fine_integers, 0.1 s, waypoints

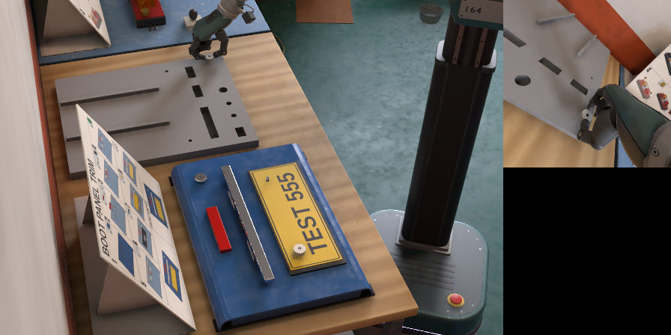R -55 -664 29, 0 -1 -100, 51 -86 1, 10, tips 18 29 107, 18 63 108, 7 44 68, -10 40 61, -21 40 55. Base. Camera 1623 -111 1271, -71 -18 -68, -26 97 1
-5470,-66430,2893,30227,8341,29,978,1796,2866,10656,1758,6338,10834,666,4351,6829,-988,3995,6091,-2117,3965,5456,0,0,0

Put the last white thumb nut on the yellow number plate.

-5469,-66438,2838,30225,8339,31,0,1741,3202,10461,1873,5586,10501,666,4352,6482,-987,4093,5747,-2128,4067,5222,-6,10,-1
